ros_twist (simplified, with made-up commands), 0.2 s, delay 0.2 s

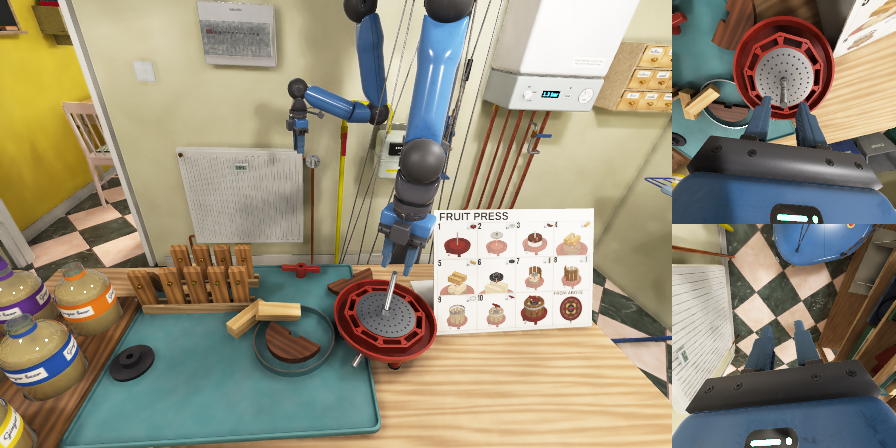R 285 -267 199, 0 0 -100, 0 100 0, 30. L 333 507 210, 4 -1 -100, -58 82 -3, 36. Base. Camera 674 908 617, -37 -76 -53, -91 41 5

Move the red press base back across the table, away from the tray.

right_twist: {linear: {x: 0.000, y: 0.000, z: 0.000}, angular: {x: 0.00, y: 0.00, z: 0.00}}
right_gripper: {position: 0.030}
left_twist: {linear: {x: 0.002, y: 0.004, z: -0.088}, angular: {x: 0.00, y: 0.00, z: 0.00}}
left_gripper: {position: 0.036}
cmd_vel: {linear: {x: 0.000, y: 0.000}, angular: {z: 0.00}}
